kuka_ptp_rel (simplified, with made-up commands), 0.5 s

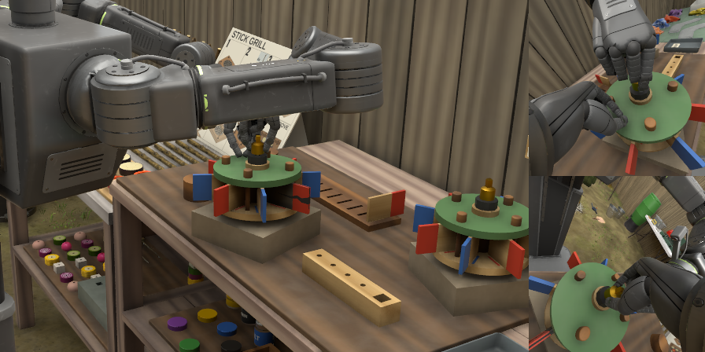R joints 96 30 -99 89 131 -71 -76, 460 -35 187, 0 0 -100, -59 81 0, 8, tips 13 25 104, 13 54 105, 5 38 53, -9 35 47, -18 35 43. L joints 97 42 -111 108 97 -29 27, 476 23 154, -27 -32 -91, -74 67 -1, 0, tips 17 -32 103, 14 -45 103, 6 -37 60, -8 -34 54, -18 -33 48. Torso joints 714. Base. Camera -557 -1137 705, 64 68 -36, 74 -68 3

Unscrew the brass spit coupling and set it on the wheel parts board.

R: PTP_REL {A1 3.46, A2 4.32, A3 -3.95, A4 7.21, A5 -2.32, A6 12.16, A7 15.45}
R: GRIP(12.8)
R: SET_thumb({thumb_x -2.3, thumb_y -23.9, thumb_z 7.1})
R: SET_index({index_x -4.2, index_y 25.6, index_z 9.2})
L: PTP_REL {A1 0.10, A2 -0.01, A3 0.06, A4 0.00, A5 0.09, A6 -0.10, A7 0.02}
L: GRIP(6.1)
SET_torso({t1 -1.0})
